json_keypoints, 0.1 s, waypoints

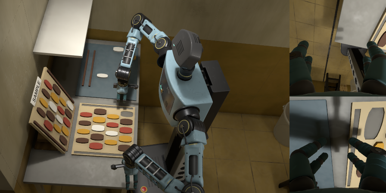R 269 -260 62, 0 1 -100, 23 97 1, 43, tips 19 -29 131, 19 29 131, -19 30 131, -19 -30 131. L 322 271 171, 0 0 -100, 0 -100 0, 112, tips 19 66 131, 19 -66 131, -19 -66 131, -19 66 131. Base. Camera 524 830 1628, -20 -55 -81, -97 20 11
{"right": {"points": [269.1, -260.8, 182.4, 261.6, -290.3, 62.2, 275.9, -229.3, 62.6], "thumb": [18.7, -29.4, 130.7], "index": [18.6, 29.5, 130.7], "middle": [-18.6, 29.6, 131.1], "ring": [-18.6, -29.9, 131.0]}, "left": {"points": [321.3, 271.0, 291.3, 321.8, 205.0, 171.4, 321.7, 336.7, 171.2], "thumb": [18.6, 66.1, 131.1], "index": [18.6, -66.1, 131.0], "middle": [-18.6, -66.1, 131.0], "ring": [-18.6, 66.1, 131.0]}, "base": [0.0, 0.0, 0.000]}

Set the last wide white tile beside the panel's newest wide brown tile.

{"right": {"points": [264.3, -305.7, 182.6, 257.8, -336.7, 62.7, 271.4, -275.4, 62.6], "thumb": [18.7, -29.2, 130.7], "index": [18.6, 29.8, 130.7], "middle": [-18.6, 29.9, 131.1], "ring": [-18.6, -30.2, 131.0]}, "left": {"points": [322.2, 271.4, 291.2, 322.1, 205.4, 171.3, 322.1, 337.1, 171.2]}, "base": [-0.1, -0.2, 0.000]}
